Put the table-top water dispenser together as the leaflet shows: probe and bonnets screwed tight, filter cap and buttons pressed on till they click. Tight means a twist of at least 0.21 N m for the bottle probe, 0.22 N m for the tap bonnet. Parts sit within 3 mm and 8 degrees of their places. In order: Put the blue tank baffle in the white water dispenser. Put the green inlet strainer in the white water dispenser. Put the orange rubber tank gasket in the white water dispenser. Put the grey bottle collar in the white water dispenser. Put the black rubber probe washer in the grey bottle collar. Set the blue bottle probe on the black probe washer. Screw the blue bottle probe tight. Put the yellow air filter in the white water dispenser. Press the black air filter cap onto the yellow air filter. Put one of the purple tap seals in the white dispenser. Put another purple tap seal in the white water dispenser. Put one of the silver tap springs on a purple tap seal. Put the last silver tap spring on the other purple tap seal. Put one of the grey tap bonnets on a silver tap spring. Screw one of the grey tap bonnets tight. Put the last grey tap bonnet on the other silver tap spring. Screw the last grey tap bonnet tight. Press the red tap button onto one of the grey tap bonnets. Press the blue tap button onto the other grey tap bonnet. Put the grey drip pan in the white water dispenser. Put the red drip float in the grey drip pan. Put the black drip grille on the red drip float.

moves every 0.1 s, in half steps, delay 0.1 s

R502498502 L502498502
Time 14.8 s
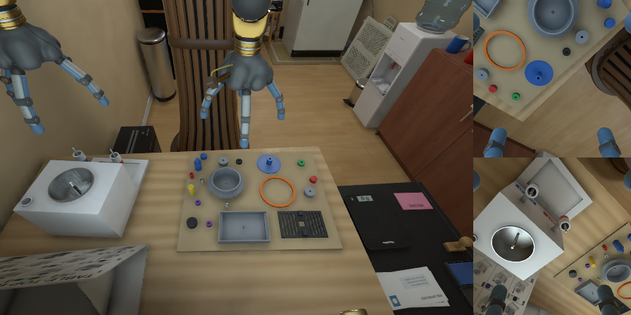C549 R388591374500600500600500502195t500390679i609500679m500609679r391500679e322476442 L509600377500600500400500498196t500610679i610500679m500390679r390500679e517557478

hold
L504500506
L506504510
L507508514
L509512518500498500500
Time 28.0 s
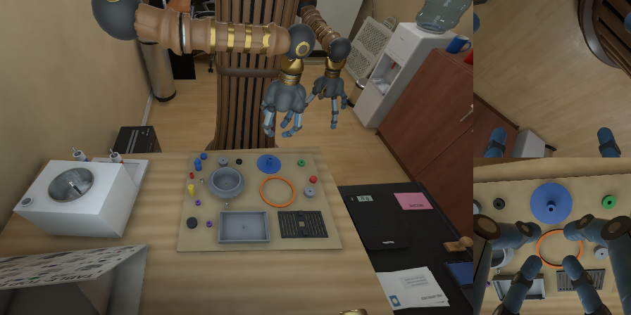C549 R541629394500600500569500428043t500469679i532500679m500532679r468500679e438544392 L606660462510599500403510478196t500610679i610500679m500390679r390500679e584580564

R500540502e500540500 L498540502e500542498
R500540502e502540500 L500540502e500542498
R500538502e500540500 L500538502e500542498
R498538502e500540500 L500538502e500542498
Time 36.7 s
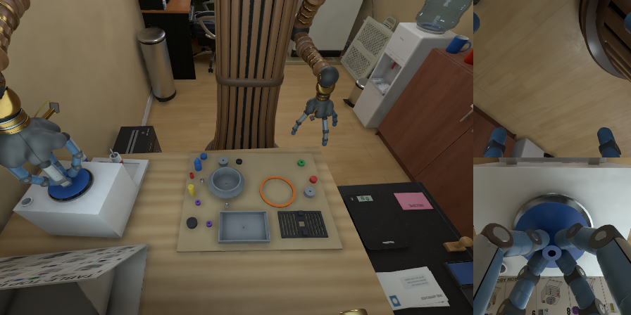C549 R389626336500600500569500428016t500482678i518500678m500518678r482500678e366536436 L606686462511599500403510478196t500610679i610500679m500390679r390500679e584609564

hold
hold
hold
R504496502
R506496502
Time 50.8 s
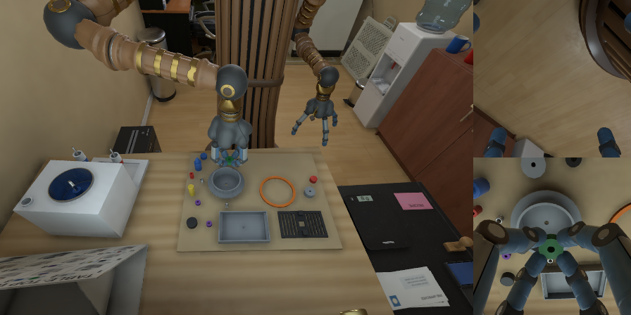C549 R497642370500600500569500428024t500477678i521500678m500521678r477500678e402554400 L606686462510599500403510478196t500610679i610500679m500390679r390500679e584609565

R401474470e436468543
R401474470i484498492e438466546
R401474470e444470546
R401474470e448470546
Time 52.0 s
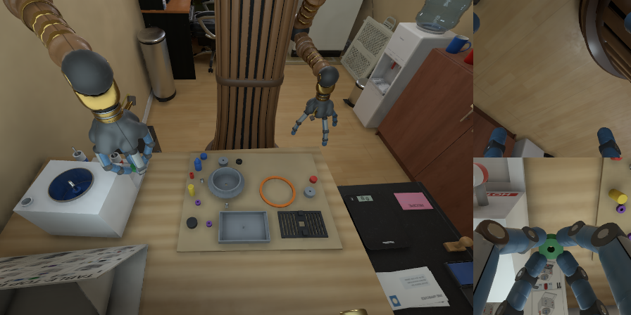C549 R430627349500600500569500428024t500477678i521499678m500521678r477500678e370536430 L606686462511599500403510478196t500610679i610500679m500390679r390500679e584609564

R401480470m499485492r517500490e487492521
R399484470e489490518
R403488470e494492510
R407492472e496498508
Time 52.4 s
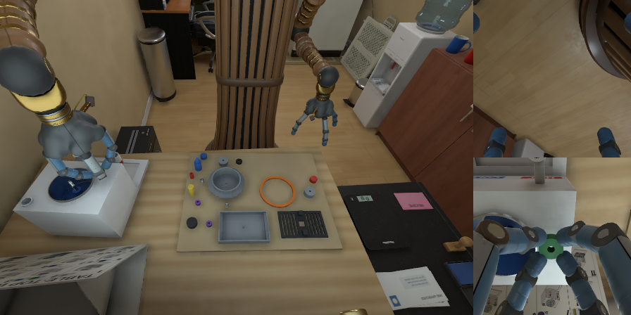C549 R407624341500600501569500428024t500477678i521499678m500521678r477500678e366533435 L606686462511599500403510478196t500610679i610500679m500390679r390500679e584609564

R419498477e498498504
R441508484
R466510491
R488504498
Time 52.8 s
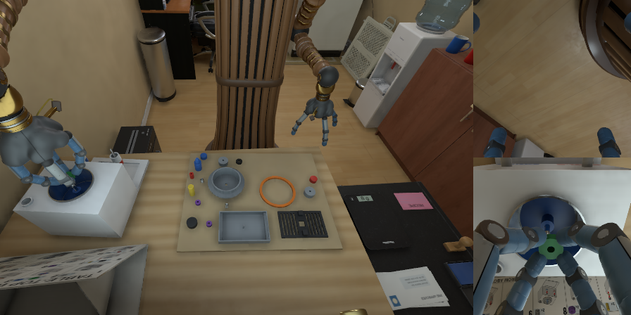C549 R390625336501600501569500428024t500477678i521499678m500521678r477500678e366533435 L606686462511599500403510478196t500610679i610500679m500390679r390500679e584610564

hold
hold
hold
hold
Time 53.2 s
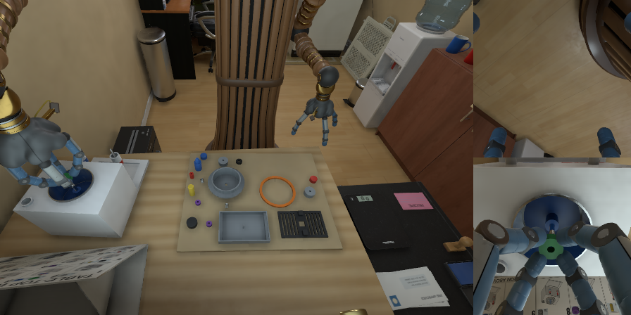C549 R390625336500600500569500428024t500477678i521499678m500521678r477500678e366534435 L606686462511599500403510478196t500610679i610500679m500390679r390500679e584610564

hold
R504498502
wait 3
R502498502
R502502504
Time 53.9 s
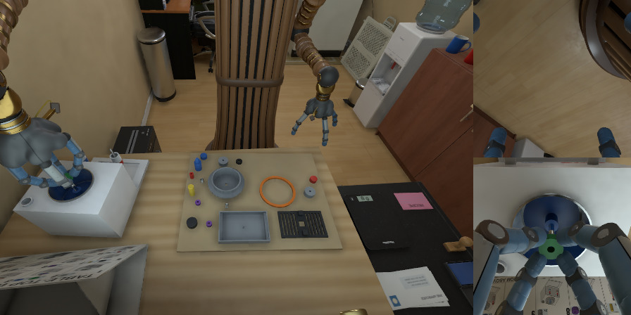C549 R390625336500600500569500428024t500477678i521499678m500521678r477500678e366534435 L606686462511599500403510478196t500610679i610500679m500390679r390500679e584610564

R502508504
R502510504
R502508502
R502508502
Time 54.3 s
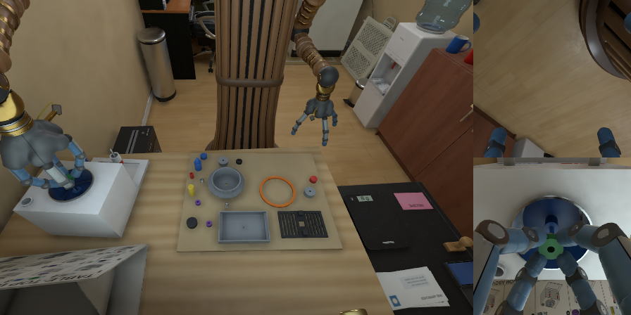C549 R390627336500600500569500428024t500477678i521499678m500521678r477500678e366535435 L606686462511599500403510478196t500610679i610500679m500390679r390500679e584610564

R502508502
R502506502
R502502502
hold
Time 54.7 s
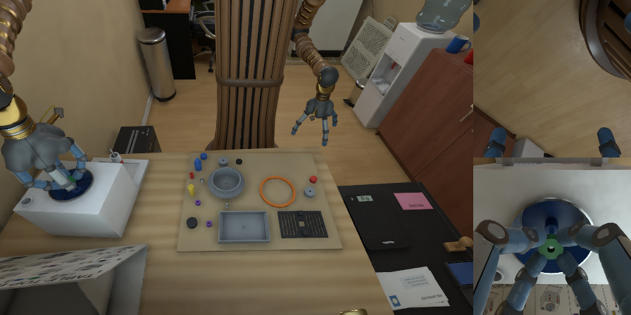C549 R390630336500600500569500428024t500477678i521499678m500521678r477500678e366537435 L606686462511599500403510478196t500610679i610500679m500390679r390500679e584610564

hold
R504512502
R502524502
R502526502
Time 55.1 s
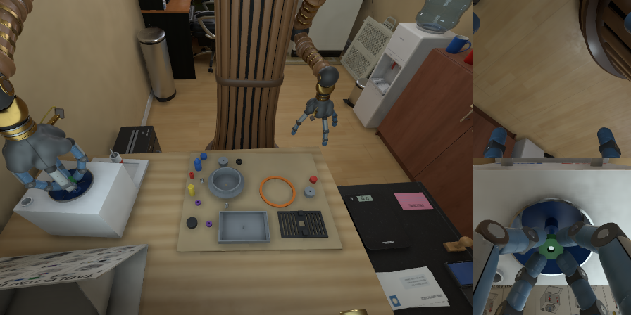C549 R390631336500600500569500428024t500477678i521499678m500521678r477500678e366537435 L606686462511599500403510478196t500610679i610500679m500390679r390500679e584610564

R502522502e504508496
R502512502
hold
hold
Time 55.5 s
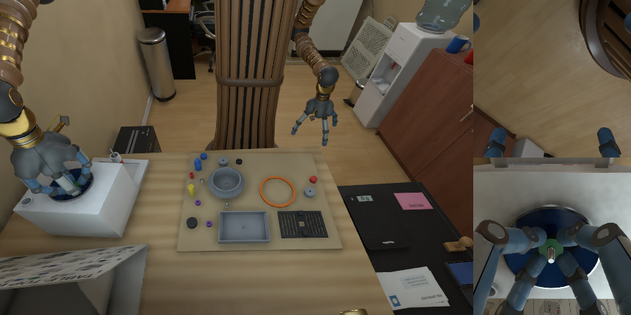C549 R390636336500600500569500428024t500477678i521499678m500521678r477500678e367540435 L606686462511599500403510478196t500610679i610500679m500390679r390500679e584609564

hold
Rt500509496i488500494m500489495r513500494
Rt500503498i496500498m500496498r504500498
Rt500499500i501500500m500501500r499500500
Rm500501500r499500500
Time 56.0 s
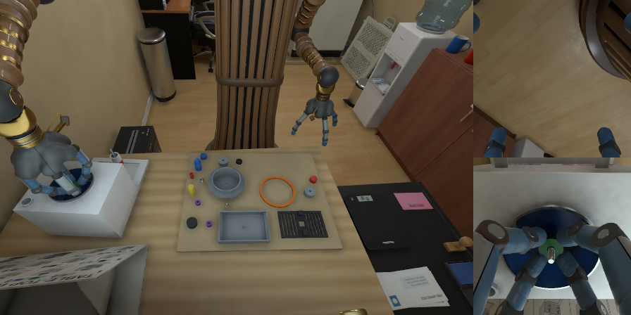C549 R390636336500600500569500428025t500477678i521500679m500521679r477500678e367540435 L606686462511599500403510478196t500610679i610500679m500390679r390500679e584609564

Rt500498500i502500500m500502500r499500500
Rt500498500i502500500r498500500
Rt500498499m500502499r498500499
Rt500499500
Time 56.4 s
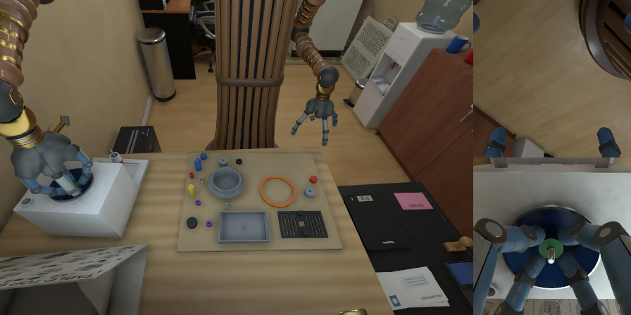C549 R390636336500600500569500428030t500475678i523500679m500524679r475500679e367540435 L606686462511599500403510478196t500610679i610500679m500390679r390500679e584609564

Rt500499500i503500500m500503500r499500500
hold
Ri503500500m500503501
Ri504500500m500503501
Ri504500501m500503501r499500501
Rm500504501
R504498502i505500502
R504494502
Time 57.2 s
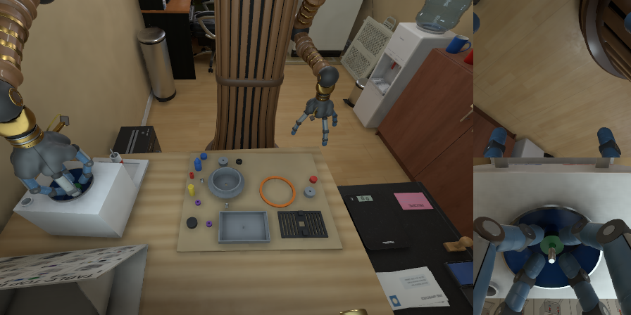C549 R390636336500600500569500428033t500473678i525500678m500525678r474500678e367540435 L606686462511599500403510478196t500610679i610500679m500390679r390500679e584609564

R504478502i505499502
R508458502i505499501m500504501
R522442505i501500500m500501500
R544438510t500496500i502501499m500502500r496500500e496464500
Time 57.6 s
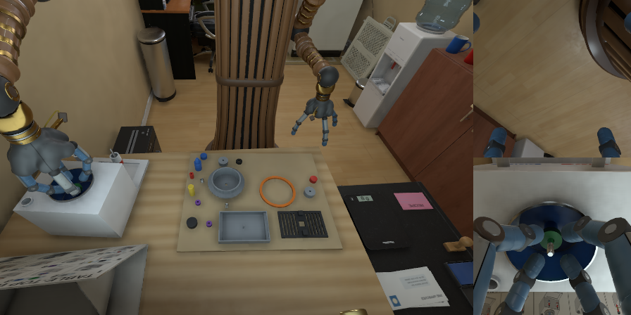C549 R390632336500600500569500428036t500473678i529499679m500529679r473500679e367538435 L606686462511599500403510478196t500610679i610500679m500390679r390500679e584609564

R571458515t500491501i507501500m500507500r491500500e502474490
R595482516t500486500i512500500m500513500r485500500e509494484
R607498516t500483500i517500500m500517500r482500500e515504475
R607506516t500482500i518500500m500519500r481500500e519508469
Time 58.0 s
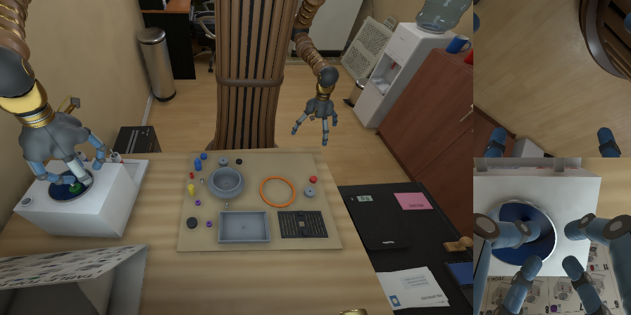C549 R405623339499600500569500428050t500465679i535500679m500535679r466500679e367532434 L606686462511599500403510478196t500610679i610500679m500390679r390500679e584609564

R605510516t500482500i519500500m500519500r481500500e521508467
R603512518t500482500i519500500m500519500r481500500e526512463
R603514518t500482500i519500500m500519500r481500500e525516465
R605516518t500482500i519500500m500519500r481500500e530518461
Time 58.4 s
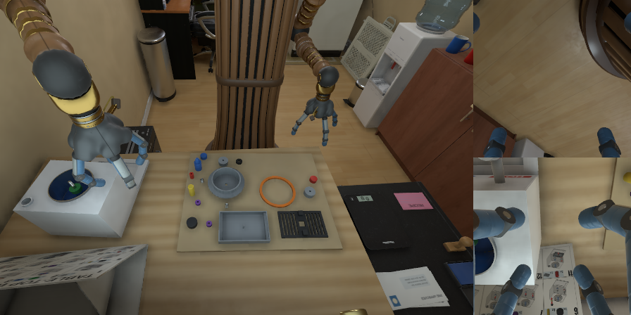C549 R428625342499600500569501428095t500442679i557500679m500557679r444500679e371534427 L606686462511599500403510478196t500610679i610500679m500390679r390500679e584609564

R605518516t500484500i518500500m500518500r482500500e534522459
R603518516t500489500i512500500e538518455
R603520518e542518454
R603520518e546522454
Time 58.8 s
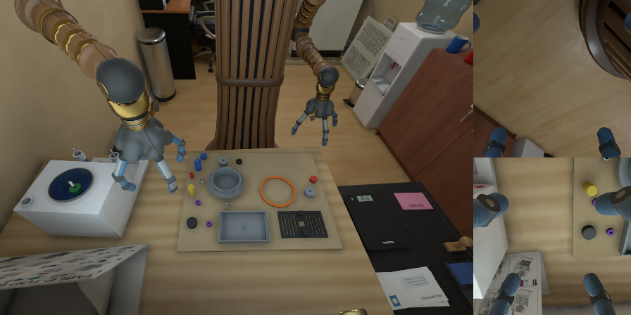C549 R451630346499600500569500428136t500422679i577500679m500578679r423500679e379538417 L606686462511599500403510478196t500610679i610500679m500390679r390500679e584609564

R601520516e550524454
R603522518e556530454
R603524518e560530454
R601524518e562528456
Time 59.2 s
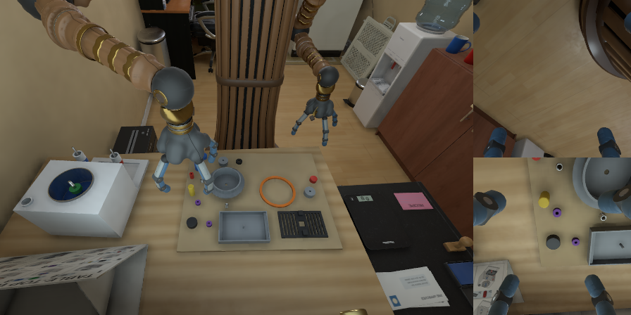C549 R474635349499600500569501428140t500420679i579500679m500580679r421500679e390543406 L606686462511599500403510478196t500610679i610500679m500390679r390500679e584609565

R601526518e566526457
R601524516e570526459
R601526516e574528461
R601528518e575528465
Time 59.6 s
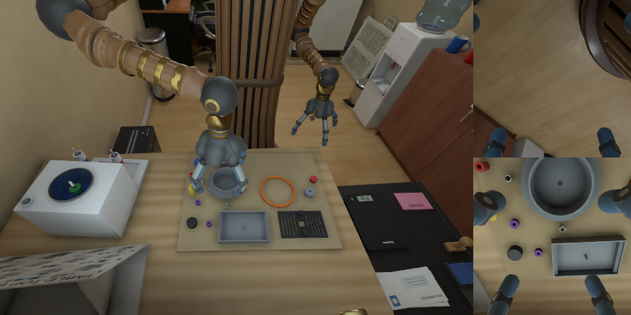C549 R497641353499600501569501428140t500420679i579500679m500580679r421500679e406549396 L606686462511599500403510478196t500610679i610500679m500390679r390500679e584609565

R599528518e575526469
R599528518e581526471
R599530516e583528475
R599532516e585528479
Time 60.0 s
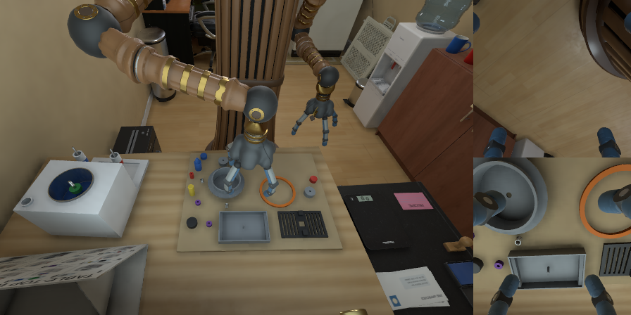C549 R519648356499600501569501428140t500420679i579500679m500580679r421500679e424555389 L606686462511599500403510478196t500610679i610500679m500390679r390500679e584609565

R591530516e583524483
R583530515e577524489
R564528513e558524496
R544524510e540516500
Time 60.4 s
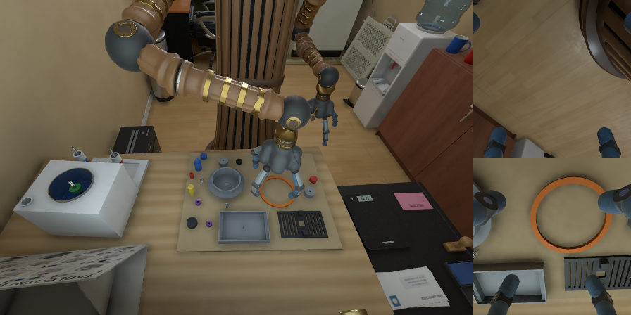C549 R540655359499600501569501428140t500420679i579500679m500580679r421500679e443560385 L606686462511599500403510478196t500610679i610500679m500390679r390500679e584609565

R520514505
hold
hold
hold
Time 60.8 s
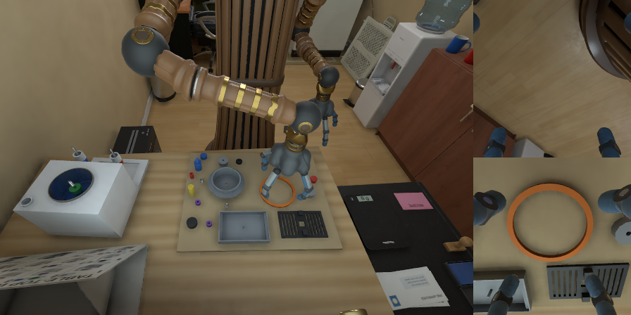C549 R546659360499600500569501428140t500420679i579500679m500580679r421500679e449562385 L606686462510599500403510478196t500610679i610500679m500390679r390500679e584609565

hold
R500498502
hold
R498498502
hold
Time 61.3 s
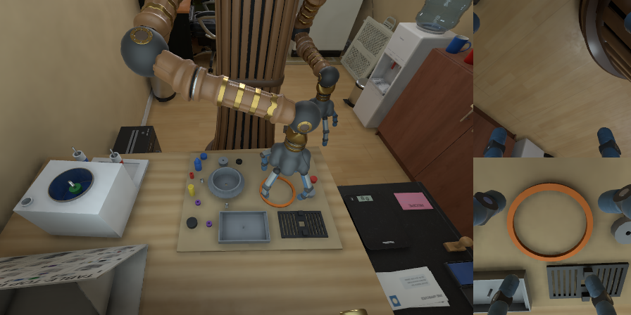C549 R546658360500600500569500428140t500420679i579500679m500580679r421500679e448562385 L606686462510599500403510478196t500610679i610500679m500390679r390500679e584609565

hold
hold
R498514502
R496530502
R496542502
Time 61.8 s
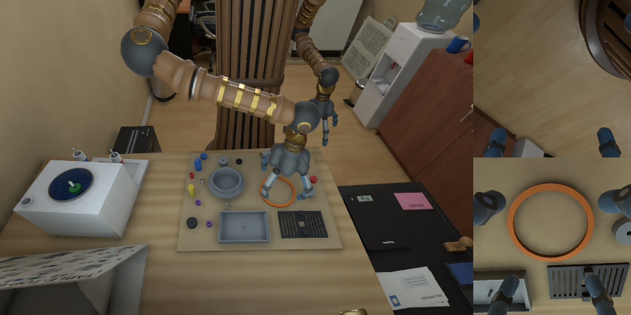C549 R546660360500600500569500428140t500420679i579500679m500580679r421500679e448563385 L606686462510599500403510478196t500610679i610500679m500390679r390500679e584609565

R498548502
R498544502e508520506
R498532502e506512504
R500514500
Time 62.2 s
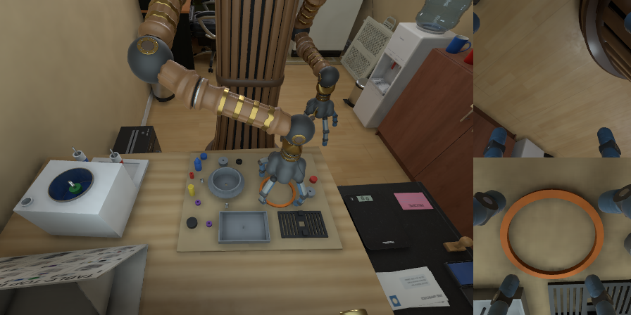C549 R545670360500600501569501428140t500420679i579500679m500580679r421500679e450568387 L606686462510599500403510478196t500610679i610500679m500390679r390500679e584609565

R500502502
Rt500506500i495500500m500495500r505500500
hold
hold
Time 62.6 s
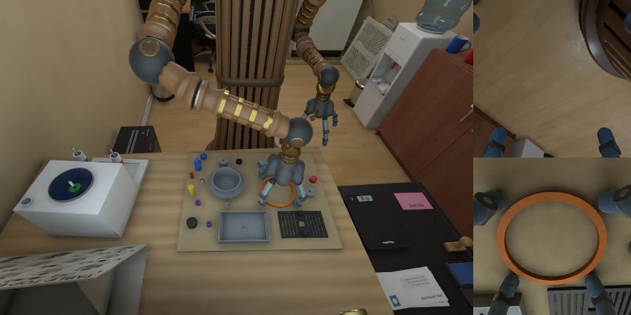C549 R545672360500600500569500428139t500421679i579500679m500580679r421500679e450569387 L606686462510599500403510478196t500610679i610500679m500390679r390500679e584609565

Rt500505500i495500500m500495500r505500500
Ri495500500m500495500r505500500
Rt500504500i495500500m500495500r505500500
Rt500498500i495500500m500499500r505500500
Rt500498500i495500500r501500500
Ri495500500
Rt500503500i496500500m500496500r504500500
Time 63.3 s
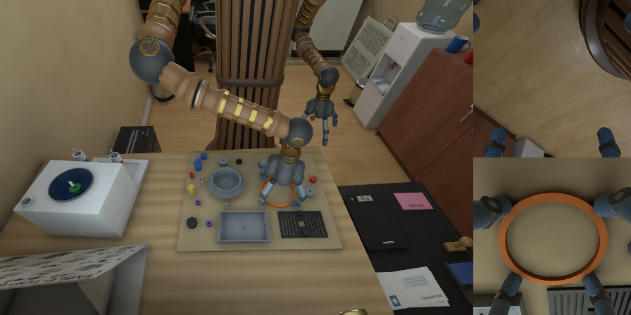C549 R545672360500600500569500428127t500428679i573500679m500574679r427500679e450569387 L606686462510599500403510478196t500610679i610500679m500390679r390500679e584609565

Rt500504500m500495500r505500500
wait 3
R496486502
R490472500
R472456497
R450446496e448468496
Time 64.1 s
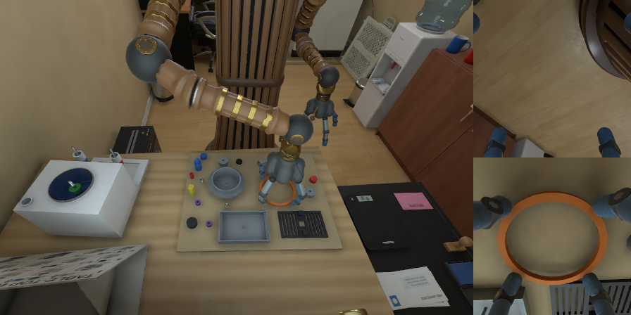C549 R544668360500600500569500428126t500428679i573500679m500574679r427500679e449568387 L606686462510599500403510478196t500610679i610500679m500390679r390500679e584609565

R428444491e430464501
R412448488e420466509
R404452486e415468515
R404456486e415468519
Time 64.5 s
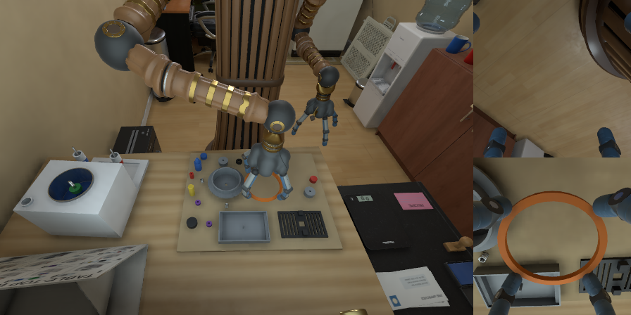C549 R527656357500600499569500428126t500428679i573500679m500574679r427500679e433561387 L606686462510599500403510478196t500610679i610500679m500390679r390500679e584609565

R404458488e419468523
R402460488e421468527
R400462486e423470531
R400466486e425472535
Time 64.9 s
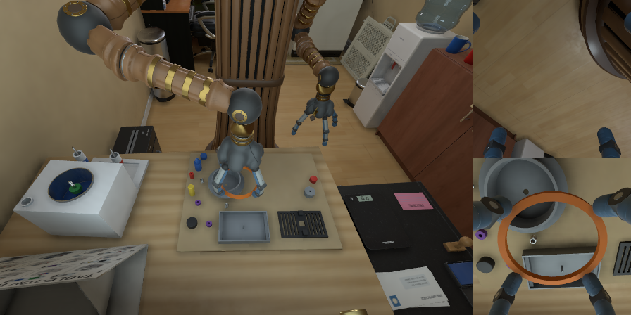C549 R505647354500600500569500428126t500428679i573500679m500574679r427500679e414553393 L606686462510599500403510478196t500610679i610500679m500390679r390500679e584609565

R400466486e428470537
R402468488e432470539
R400468486e436472541
R400470486e442476542
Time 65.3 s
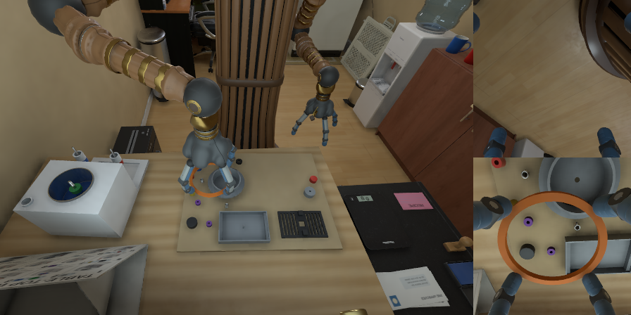C549 R483640351500600500569499428126t500428679i573500679m500574679r427500679e398547402 L606686462510599500403510478196t500610679i610500679m500390679r390500679e584609565

R400470486e446474542
R400472486e448474544
R400472486e452476544
R400472486e456478544
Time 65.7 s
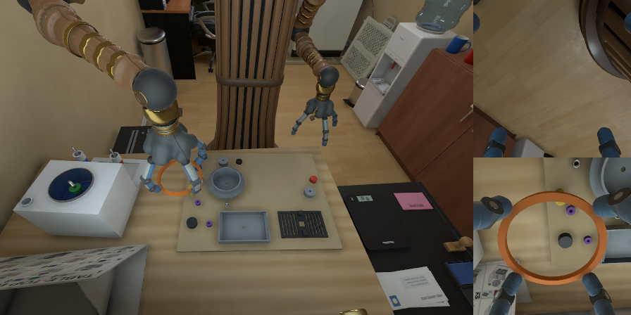C549 R460634347500600500569500428126t500428679i573500679m500574679r427500679e384541412 L606686462510599500403510478196t500610679i610500679m500390679r390500679e584609565

R400474486e460478542
R400474486e462476543
R400476488e466478541
R400476486e470482539
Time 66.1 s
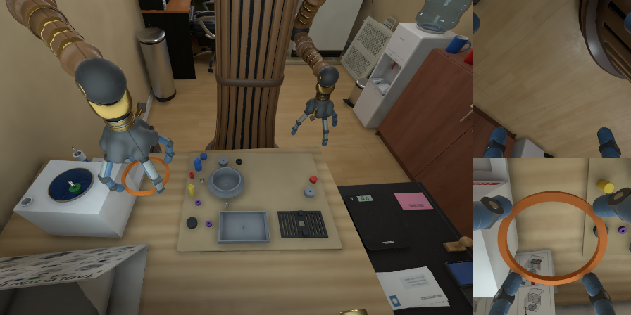C549 R437628344500600500569500428126t500428679i573500679m500574679r427500679e375536422 L606686462511599500403510478196t500610679i610500679m500390679r390500679e584609564

R400478486e475482535
R398480486e479486531
R398482486e481492531
R400484486e485490523
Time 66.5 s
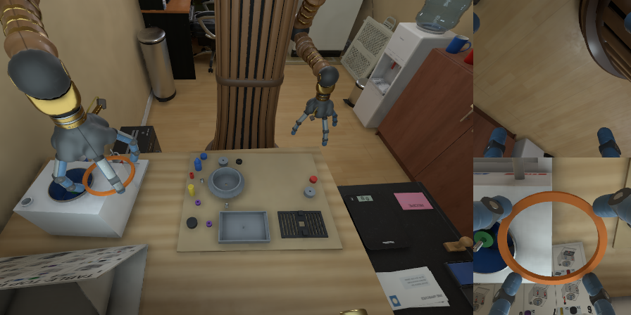C549 R414624340500600500569500428126t500428679i573500679m500574679r427500679e369533430 L606686462511599500403510478196t500610679i610500679m500390679r390500679e584609564

R404490488e489496518
R412496488e491502518
R434504491e496506510
R458514494e500510502
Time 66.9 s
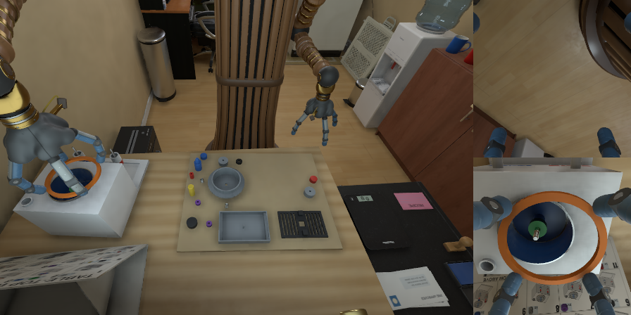C549 R393623337501600500569500428126t500428679i573500679m500574679r427500679e366532435 L606686462511599500403510478196t500610679i610500679m500390679r390500679e584609564

R480510497e500502502
hold
R502496504
hold
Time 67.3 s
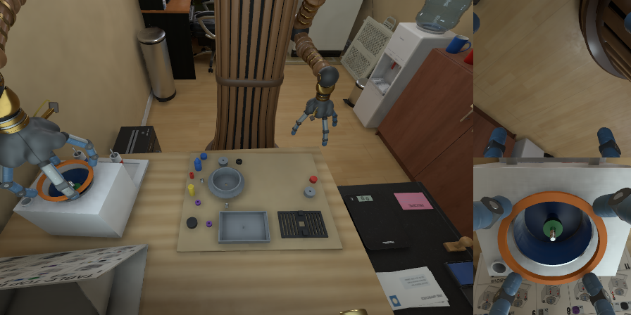C549 R389625336500600500569500428126t500428679i573500679m500574679r427500679e366533435 L606686462511599500403510478196t500610679i610500679m500390679r390500679e584609564

hold
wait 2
R504498502
hold
hold
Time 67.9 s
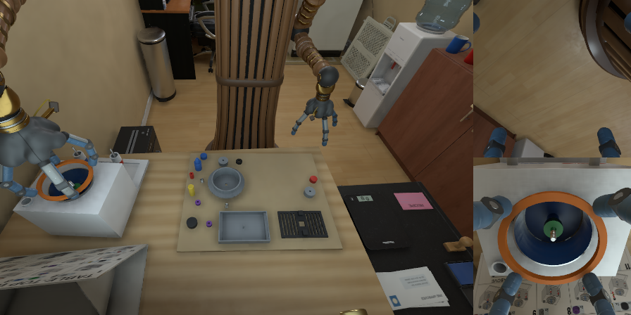C549 R389625336500600500569500428126t500428679i573500679m500574679r427500679e366533436 L606686462511599500403510478196t500610679i610500679m500390679r390500679e584609564

Ri496501500
hold
R502500502
R502504502
R502508502
R502510502
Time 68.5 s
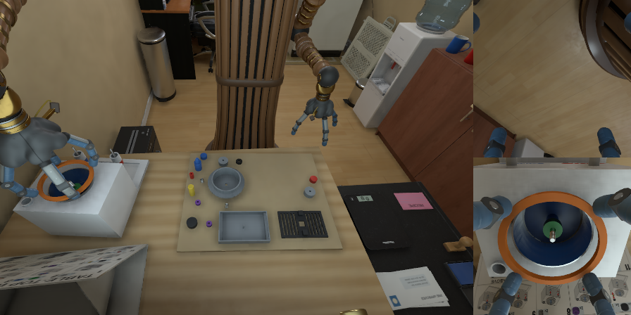C549 R389626337500600500569500428126t500428679i572500679m500574679r427500679e366533435 L606686462511599500403510478196t500610679i610500679m500390679r390500679e584609564

R502510502
R502512502
R502514502
R502514502
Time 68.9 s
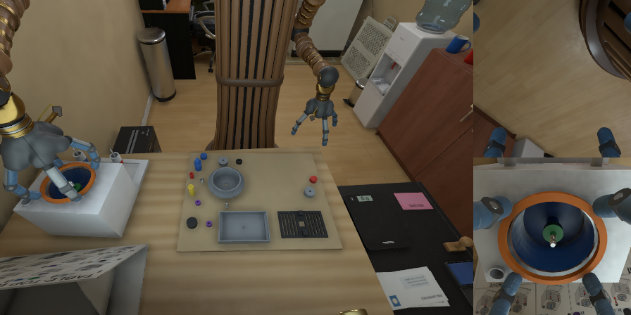C549 R389629337500600500569500428126t500428679i572500679m500574679r427500679e366535435 L606686462511599500403510478196t500610679i610500679m500390679r390500679e584609564

R502510502
R504504502
hold
hold
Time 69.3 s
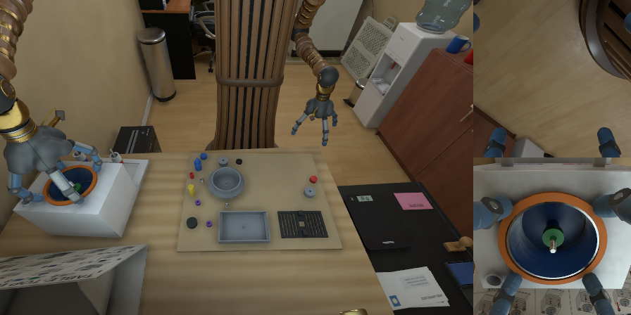C549 R389632336500600500569500428126t500428679i572500679m500574679r427500679e366537435 L606686462511599500403510478196t500610679i610500679m500390679r390500679e584609564

R502498502
Rt500501500i498500500m500498500r502501500
Rt500499500i499500500m500499500r500500501
Ri501500500m500501500r499500500
Rt500498500i502500500m500502500r498500500
Rt500498500i503500500m500503500r498500500
Rt500497500i503500500m500503500r497500500
Rt500494500i506500500m500505500r495500500
Rr495500500
Rm500502500
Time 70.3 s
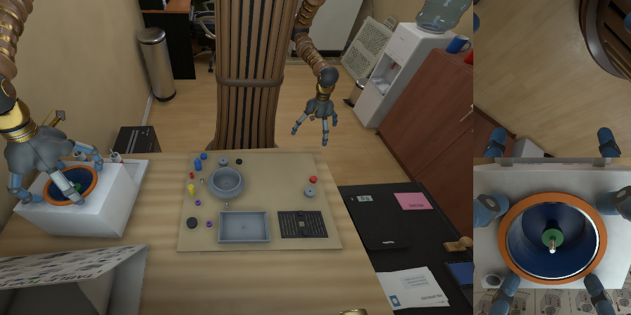C549 R389632336500600500569500428136t500422679i577500679m500578679r422500679e366537435 L606686462511599500403510478196t500610679i610500679m500390679r390500679e584609564

hold
R502492502
R502486502
R502478502
R502474502
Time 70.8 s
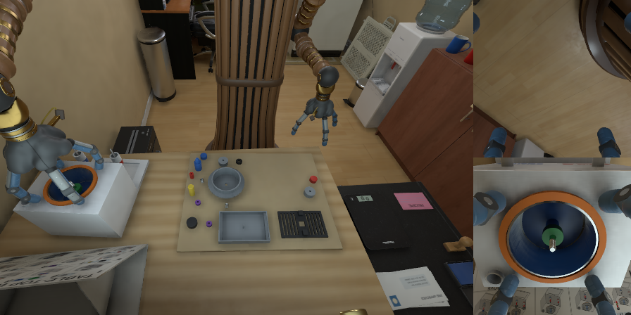C549 R389630337500600500569500428140t500420679i580500679m500580679r420500679e366536435 L606686462511599500403510478196t500610679i610500679m500390679r390500679e584609564

R502478502
R502488502
hold
hold
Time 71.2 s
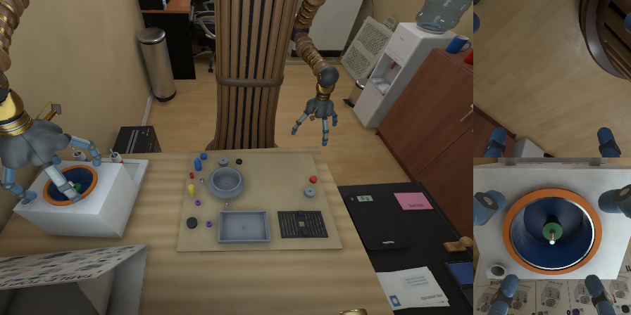C549 R390627337500600500569500428140t500420679i580500679m500580679r420500679e366535436 L606686462511599500403510478196t500610679i610500679m500390679r390500679e584609564

R518486507e500488498
R539476514t500503500i497500500m500497500r503500500e498484502
R565480521t500505500i495500500m500495500r505500500e500488498
R587494526e504498492
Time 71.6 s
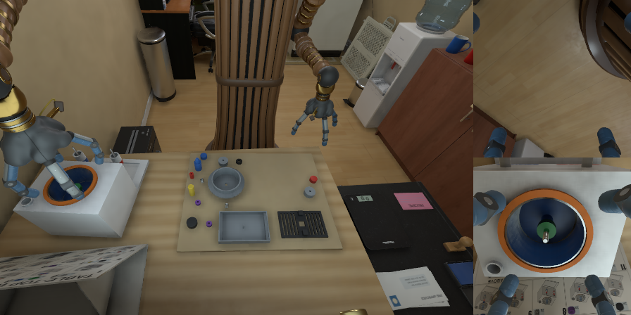C549 R393624338500600500569500428139t500421679i579500679m500579679r420500679e366532436 L606686462511599500403510478196t500610679i610500679m500390679r390500679e584609564

R601502528t500506500i490500500m500490500r509500500e509500484
R605508528t500501500i499500500m500499500r501500500e511510482
R607512528e515516477
R607516530e519514471
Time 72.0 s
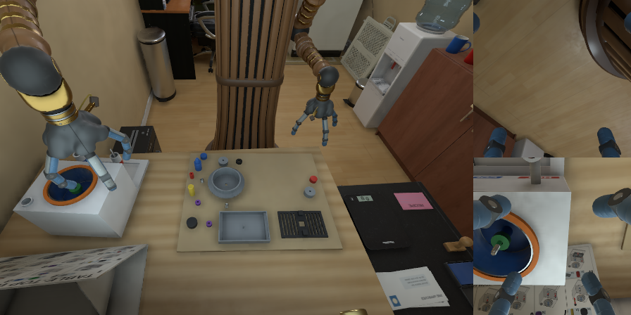C549 R414625343499600500569500428125t500427679i572500679m500571679r428500679e367532433 L606686462511599500403510478196t500610679i610500679m500390679r390500679e584609564

R605518530e521516469
R605520530e523520467
R605522530e528522463
R605522530e532526461
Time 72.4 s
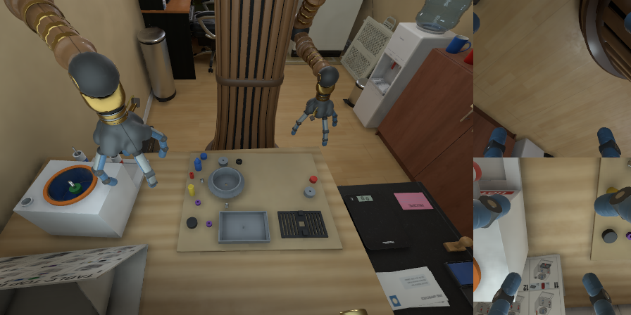C549 R437629349499600500569500428129t500426679i574500679m500574679r425500679e372536426 L606686462511599500403510478196t500610679i610500679m500390679r390500679e584609564

R605524530e538524455
R603526530e540524456
R603528528e544530456
R603530528e550538456
